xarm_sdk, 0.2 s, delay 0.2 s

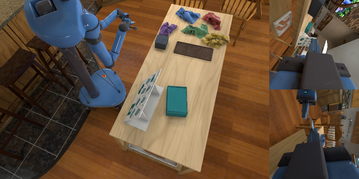R 488 82 232, 57 68 -46, 34 31 89, 0. L 547 186 117, 20 -97 -10, 38 -2 93, 0. Base. Camera -36 -1151 1296, 18 46 -87, 88 -47 -7
right.set_servo_cartesian([488.0, 81.9, 232.4, 117.2, -3.1, 138.2])
right.set_gripper_position(1)
left.set_servo_cartesian([546.9, 186.0, 117.1, 96.2, 21.2, 13.9])
left.set_gripper_position(0)
base.move(0.0, 0.0, 0.0)

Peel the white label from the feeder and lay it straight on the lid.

right.set_servo_cartesian([481.0, 88.0, 236.1, 112.0, -0.1, 144.3])
right.set_gripper_position(0)
left.set_servo_cartesian([546.9, 186.0, 117.0, 96.2, 21.2, 14.0])
